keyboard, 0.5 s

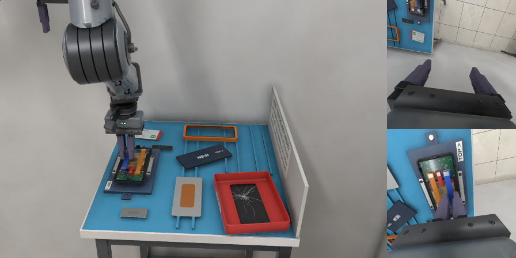R -173 602 934, 0 100 0, -100 0 4, 13. L -361 315 1139, 0 100 0, -100 0 4, 94. Base. Camera 655, 1 49 87, 100 -2 0

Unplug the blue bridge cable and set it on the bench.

R> d32 r10 s49 x5
